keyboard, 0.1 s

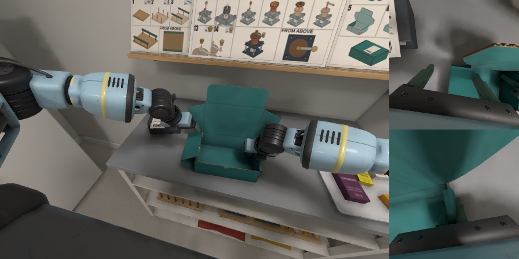R 254 493 366, 8 91 41, 98 -1 -19, 9. L -32 413 427, 34 87 35, 93 -25 -29, 92. Base. Head 14 44. Camera 517, 0 69 72, 100 0 0

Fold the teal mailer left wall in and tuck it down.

R> x2 L> d13 f4 s2 x6
